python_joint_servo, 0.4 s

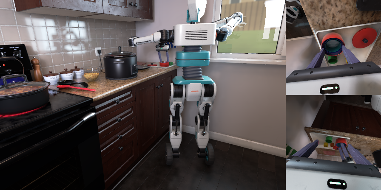R joints -54 137 66 138 83 -39 42, 367 -8 1084, 32 56 -77, -87 50 0, 128. L joints 69 67 -68 135 74 -81 36, 399 213 980, 30 -17 -94, 50 87 0, 75. Torso joints 405. Base. Camera -1555 357 1226, 95 5 -31, 4 -100 -3
right.servo_j([-0.935, 2.393, 1.149, 2.404, 1.451, -0.679, 0.733])
right.gripper.move(0.128)
left.servo_j([1.204, 1.169, -1.190, 2.348, 1.292, -1.417, 0.629])
left.gripper.move(0.075)
torso.move(0.405)
base.move(0.000, 0.000, 0.000)

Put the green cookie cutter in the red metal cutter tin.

right.servo_j([-0.935, 2.393, 1.149, 2.403, 1.452, -0.679, 0.731])
left.servo_j([1.243, 1.139, -1.160, 2.319, 1.346, -1.452, 0.615])
